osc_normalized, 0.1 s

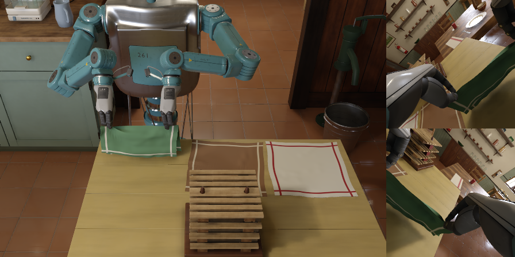R 565 -118 951, 0 0 -100, 100 -1 0, 0, tips 14 40 123, 17 52 124, 7 45 63. L 567 78 950, 0 0 -100, -100 0 0, 0, tips 15 -39 123, 17 -53 124, 7 -45 63. Base. Camera 1622 161 1779, -78 0 -62, 0 100 0

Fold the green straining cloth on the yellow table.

[-0.048, 0.001, 0.002, 0.000, 0.000, 0.000, 1.00, 0.000, 0.000, 0.000, 0.000, 0.000, 0.000, 0.000, 0.000, 0.000, -0.050, -0.002, 0.000, 0.000, 0.000, 0.000, 1.00, 0.000, 0.000, 0.000, 0.000, 0.000, 0.000, 0.000, 0.000, 0.000, 0.000, 0.000, 0.000]
